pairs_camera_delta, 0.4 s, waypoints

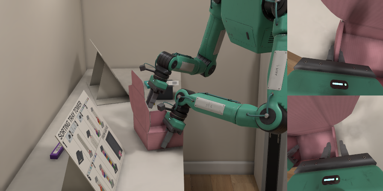R 25 38 1970, -37 91 20, -28 -31 91, 30. L 80 196 1791, -43 89 19, -26 -32 91, 9. Base. Camera 812, -3 -94 -34

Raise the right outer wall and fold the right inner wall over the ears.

R: position x=+6 y=-48 z=+109 rotation rx=+2.1 ry=+3.8 rz=-7.0 | L: position x=-21 y=-12 z=+42 rotation rx=+0.4 ry=+2.4 rz=+1.1 grip=+21 | base forward=+0 left=+0 turn_left=+0.0
